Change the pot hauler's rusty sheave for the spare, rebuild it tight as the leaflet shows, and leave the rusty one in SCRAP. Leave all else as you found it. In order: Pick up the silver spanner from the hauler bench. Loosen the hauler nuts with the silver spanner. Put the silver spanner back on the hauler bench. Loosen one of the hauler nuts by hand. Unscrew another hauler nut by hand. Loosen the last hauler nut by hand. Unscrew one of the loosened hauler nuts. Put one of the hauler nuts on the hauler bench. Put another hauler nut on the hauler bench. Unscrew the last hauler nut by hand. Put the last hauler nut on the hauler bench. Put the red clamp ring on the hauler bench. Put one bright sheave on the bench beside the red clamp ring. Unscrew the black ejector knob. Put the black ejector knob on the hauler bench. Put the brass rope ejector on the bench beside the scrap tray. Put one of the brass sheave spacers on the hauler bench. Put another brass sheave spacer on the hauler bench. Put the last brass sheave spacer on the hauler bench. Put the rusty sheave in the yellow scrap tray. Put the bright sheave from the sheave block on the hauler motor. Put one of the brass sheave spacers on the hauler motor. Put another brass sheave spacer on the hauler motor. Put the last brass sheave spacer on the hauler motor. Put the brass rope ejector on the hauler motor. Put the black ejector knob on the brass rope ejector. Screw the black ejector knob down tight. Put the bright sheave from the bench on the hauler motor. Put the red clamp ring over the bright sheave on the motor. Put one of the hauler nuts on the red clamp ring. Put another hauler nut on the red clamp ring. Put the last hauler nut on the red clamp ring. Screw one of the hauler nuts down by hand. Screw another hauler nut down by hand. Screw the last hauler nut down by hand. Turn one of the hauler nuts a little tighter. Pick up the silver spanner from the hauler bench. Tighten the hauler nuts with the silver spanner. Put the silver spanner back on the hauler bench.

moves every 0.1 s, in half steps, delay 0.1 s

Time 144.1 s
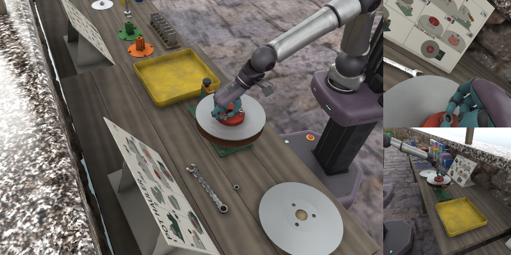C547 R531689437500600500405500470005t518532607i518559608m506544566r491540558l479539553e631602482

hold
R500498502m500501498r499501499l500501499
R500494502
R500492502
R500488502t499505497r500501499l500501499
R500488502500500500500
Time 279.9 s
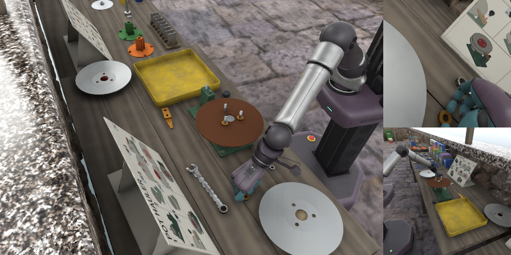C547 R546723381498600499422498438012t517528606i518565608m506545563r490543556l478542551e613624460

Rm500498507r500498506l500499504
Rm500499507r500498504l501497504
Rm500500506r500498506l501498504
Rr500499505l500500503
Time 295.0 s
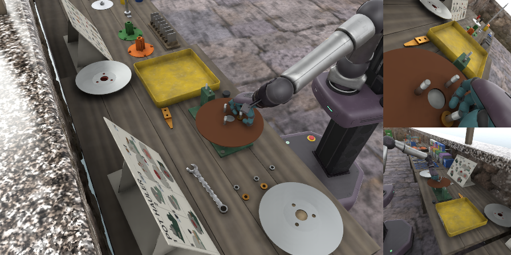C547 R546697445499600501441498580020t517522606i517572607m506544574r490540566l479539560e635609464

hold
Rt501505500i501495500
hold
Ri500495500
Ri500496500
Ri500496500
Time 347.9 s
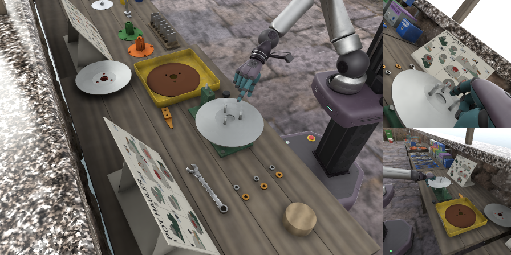C547 R551688465475589462452455425072t515488623i515606623m506544575r490541566l479539559e632624567

R499458494500502500500t500514502i500481498
R486448468504504497500t500514501i500483496
R470456434507506495500t500511500i500486488
R462470397509508492500i501488485
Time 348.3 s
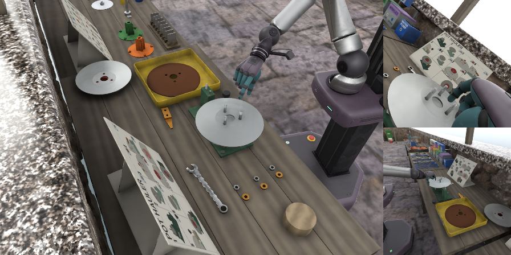C547 R550684465475589462452455425053t514498624i515588622m506543575r490541566l479539559e633621565

R466482374509510492500i501489489
R483488365511512492500t500500497i501492495
R501492362511512492500t501506493i500497499
R517492365511512492500t501512485i500497500
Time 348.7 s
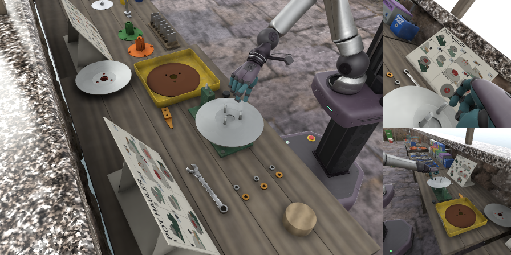C547 R545681448478592468446461425040t515504624i516574608m506543575r490541566l479539559e626610545

R526494368509512492500t501511484
R525494372509510492500t500509489i500499500
R519492373509510492500t500502500i501497499e516478355
R510492372509510492500t500500499i500500499e507492365
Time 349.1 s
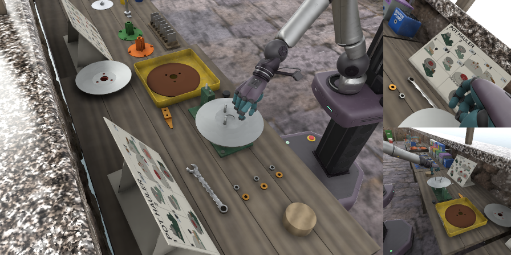C547 R547681425482595475439469427024t516518607i517571608m506543575r490541566l479539559e627600513

R504492369511510492500t501505497i501495498m500500499e502504368
R499496366511512492500t501516493i502487495m500500497r500500497l500500498e497514367
R499500364511512492500t500499499i500502501m500500499r500499500l501500500e495522365
R499512366511512492500t500498501m500500501l500500501
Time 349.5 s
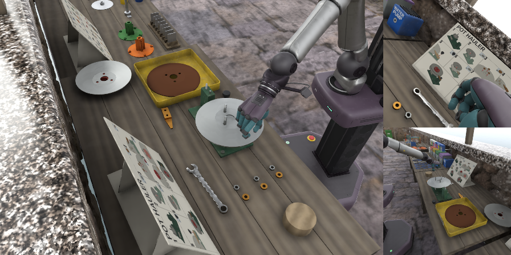C547 R547680407485597480435476428015t517525605i518565605m506543573r490541565l479539559e626601498

R499526374511512492500r500500502
R498554395513512492500
R498584419512514490500
R499610449512514490500
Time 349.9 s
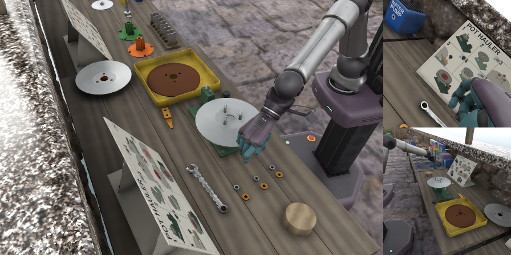C547 R547684388489599487429484431020t517523606i517571608m506543574r490540566l478539560e624606479

R500624474510512490500
R500626490511510492500
R502620498509510492500
R502602500507508495500
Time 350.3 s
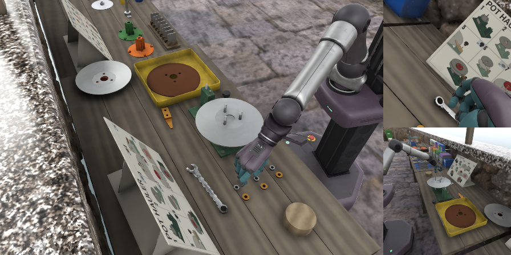C547 R546704381495600495424493436020t517523606i517572608m506543574r490540566l478539560e620616464

R502582500505506495500
R500554502
hold
hold
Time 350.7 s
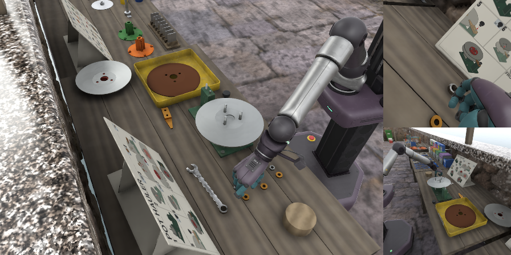C547 R547717381498600498422497438020t517523606i517572608m506543574r490540566l478539560e618621459

hold
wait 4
R501498504
hold
hold
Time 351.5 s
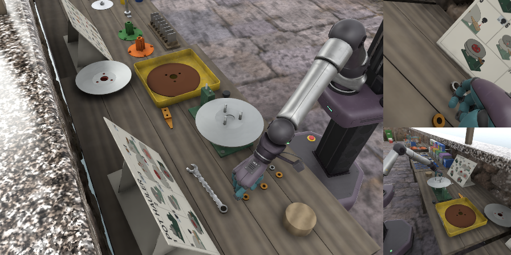C547 R546718381498600498422497438020t517523606i517572608m506543574r490540566l478539560e618621459

hold
R502514500
R499528496
R499538496
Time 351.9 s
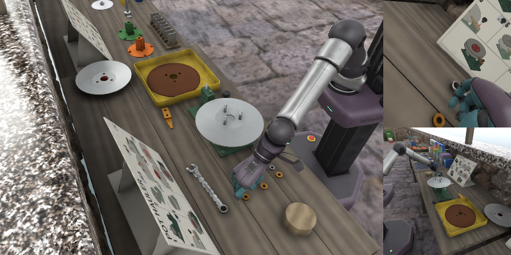C547 R546720381498600498422497438020t517523606i517572608m506543574r490540566l478539560e618622458

R499534496
R500522500
hold
hold
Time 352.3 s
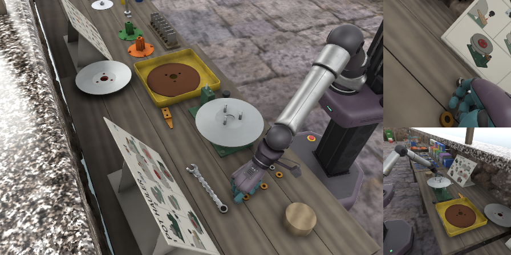C547 R546724380498600498422497438020t517523606i517572608m506543574r490540566l478539560e617624456

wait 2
Rt500499501
Rt500504500i500495500
hold
Ri500495500
Rt501503500i501495500
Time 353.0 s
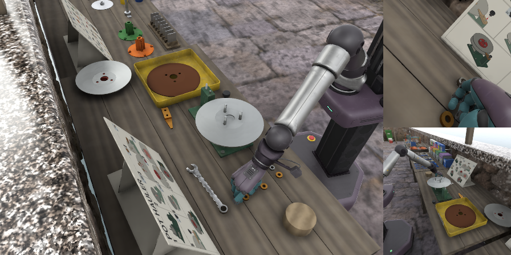C547 R546724381498600498422497438015t517526606i517567608m506543574r490540566l478539560e617624456

Ri501495500
Rt501502500i501495500
Rt500503500i500495500
Rt500501500i499500500
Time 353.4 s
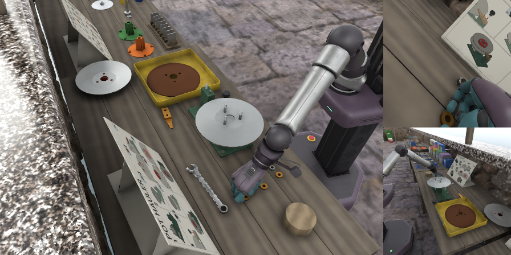C547 R546724381498600498422497438010t517528606i518562608m506543574r490540566l478539560e617624456

Rt500502500i500498499m500500499r500500499l501500499
Rt500505498i501495497m500500497r500500497l501500497
Rt500506497i501493496
Rm500500497r500500497l501500497
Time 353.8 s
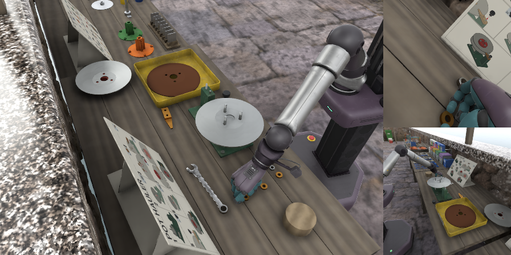C547 R546724381498600498422497438008t517529606i518562608m507543573r490540565l479539559e617624456

Rt501507497i502491496m500500497r500500497l501500498
Rm500500497l500500498
Rm500500497r500500497l500500498
hold
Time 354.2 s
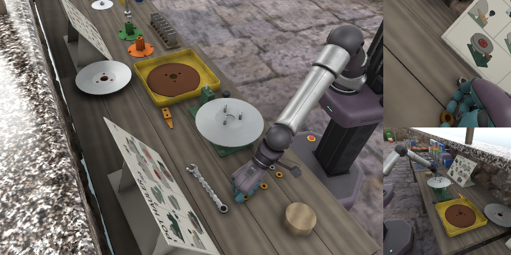C547 R546724381498600498422497438008t518530606i518562608m507543569r490540561l479540555e617624456

Rm500500497r500501497l500501498
hold
Rm500500497r500501498l500501498
hold
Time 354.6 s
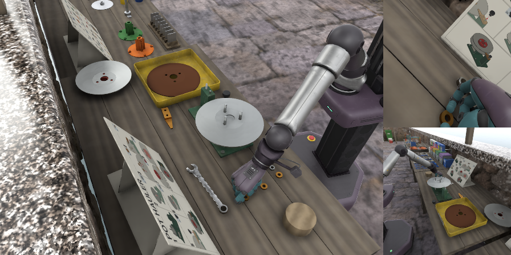C547 R546724381498600498422497438008t518530606i519562608m507543564r490541558l478541552e617624456

hold
R502478502500502500500m500501499r500501499l500501499
R502454502
R502418502500504500500
R502392502500506500500m500501499r499501499
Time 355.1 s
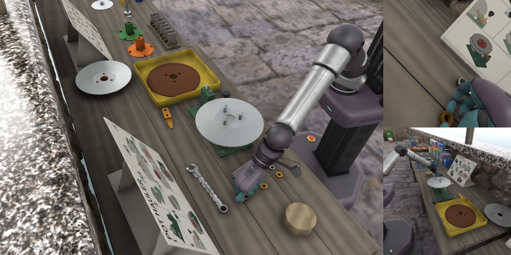C547 R546722381498600498421497439008t518530607i519562608m507544563r490542557l478542551e617623457

R502374502500508500500
R502364502500508500500
R501358506500508500500
R498358514500508500500
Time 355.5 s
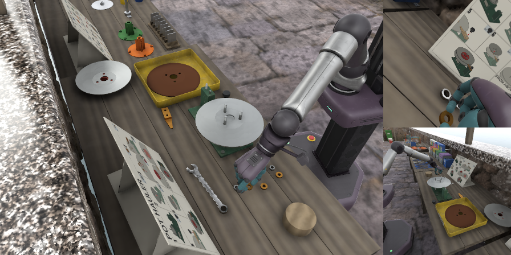C547 R546702380498600498419497442008t518530607i519562608m507545562r490542556l478542551e623616462

R493372542500510500500
R486396571500510500500
R482430605500510500500
R477462626500510500500
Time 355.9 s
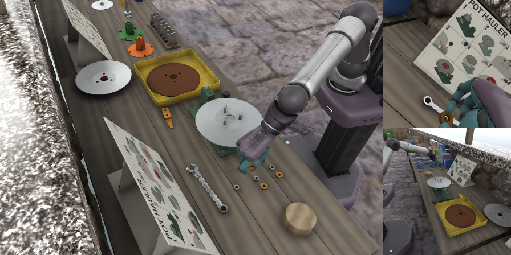C547 R545685385498600498416497445008t518530607i519562608m507545562r490542556l478542551e626611467

R475482636500508500500
R473494641500508500500
R472498641500508500500
R472498641502508500500
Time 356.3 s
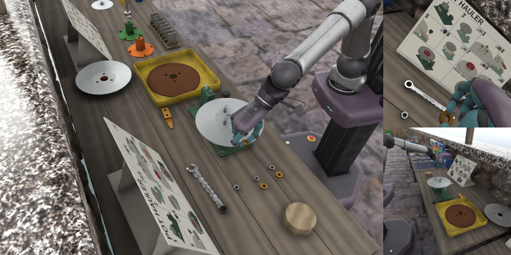C547 R541680404497600498414497449008t518530607i519562608m507545562r490542556l478542551e629604478

R472498641500508500500
R472498643502508500500
R474498643500508500500
R473500641500508498500
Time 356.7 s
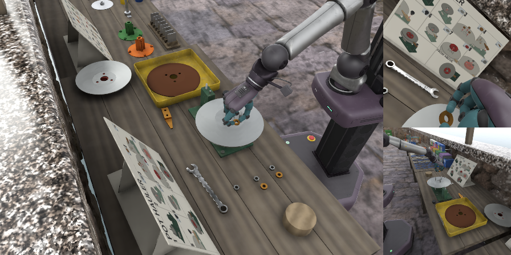C547 R537680426497600499412497453008t518530607i519562608m507545562r490542556l478542551e631600489

R476502632500508498500
R478510618500508500500
R484522584500506500500
R492534550502506500500
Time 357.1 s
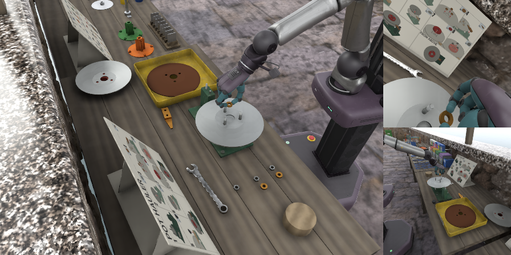C547 R533681449498600499410498457008t518530607i519562608m507545562r490542556l478542551e633598498

R496528523
R499518508
hold
hold
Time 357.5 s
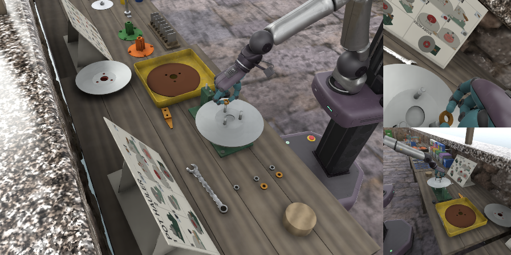C547 R532685453498600500409498459008t518530607i519562608m507545562r490542556l478542551e632598498

hold
R502506502497500496500
R502512502495500495500
R501516504
R501516504497500496500t500507495i501491497r500501500
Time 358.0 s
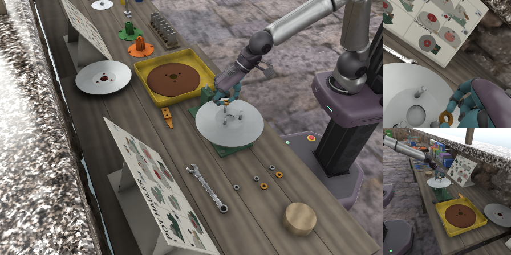C547 R532686453499600499409499459008t518530607i519562608m507545562r489542556l478542551e631598498

R501518504497500496500
R502520502495500497500
R500528502491500495500
R500534502489500494500
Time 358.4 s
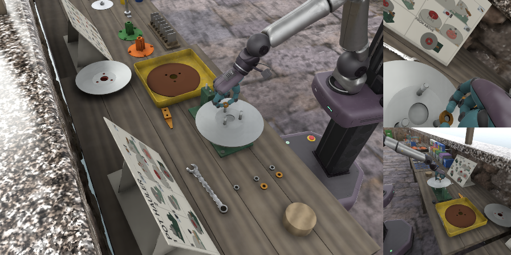C547 R532690453502600497409500459008t518530607i518562609m507545562r490543556l478542551e629599499

R500538502489500496500
R500536502
R502526500
hold
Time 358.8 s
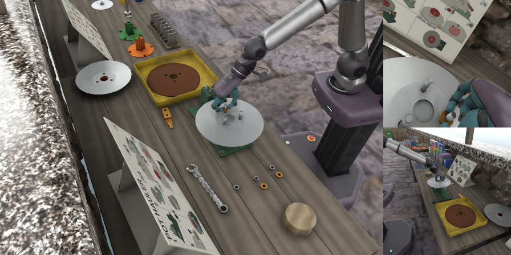C547 R532695453504600492409500459008t518530607i518562609m507545562r490543556l478542551e626600501

hold
R502502502
hold
hold
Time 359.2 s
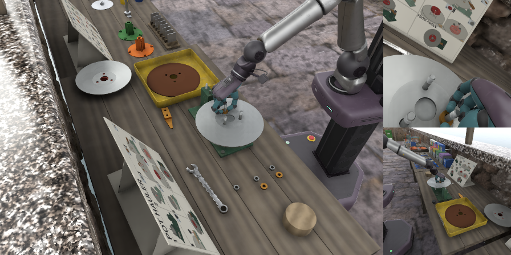C547 R532696453504600491409500459008t518530607i518562609m507545562r490543556l478542551e625601501

R502500502
hold
Rt500503498i501495498
Rt500499500i500499500
Rt500498500i500502500
Rt500495501i500504500
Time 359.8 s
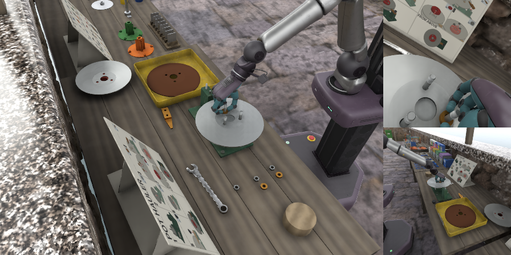C547 R532697453504600491409500459008t518530606i518562609m507545562r490543556l478542551e625601501

Rt499490501i499511499m500499503r500499502l500499501
Rt499492501i498511499m500499506r500500504l500500503
Rt499496500i498509499r500499504l500499504
Rt499499499i499501500m500500506l501497504
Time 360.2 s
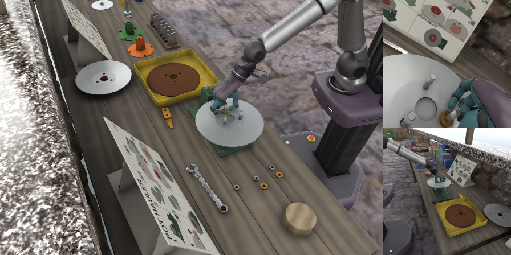C547 R532697453504600491409500459021t517522607i517572608m507544565r490542558l478541552e625601501

Ri500498500m500500506r500497504l501498505
Rt499500499i500497500r500498504
R500486502t500501500i500498500m500500503r500499504
R500466502l501500501
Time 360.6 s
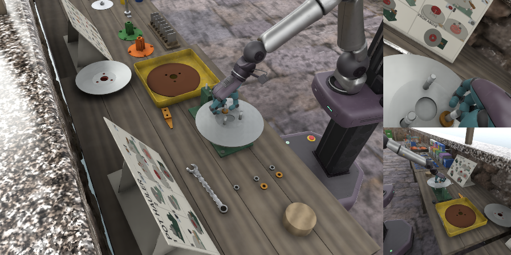C547 R532697453504600491409500459022t516521606i517573608m507544573r490540563l478539558e625601501

R500440502r500500502
R500418502
R509416484500498500500
R525428455502494502500
